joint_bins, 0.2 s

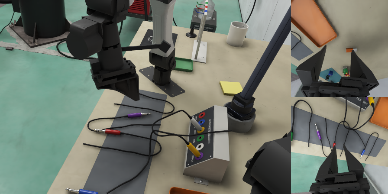R joints 21 13 86 80 75 39, 315 -124 149, -8 24 -97, 31 93 21, 23. L joints 1 24 73 82 91 0, 398 297 129, 1 1 -100, 1 100 1, 75. Camera 671 328 582, -52 -60 -61, -80 60 9

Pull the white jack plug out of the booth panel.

147 116 143 123 116 167 80 128 128 128 128 128 128 255
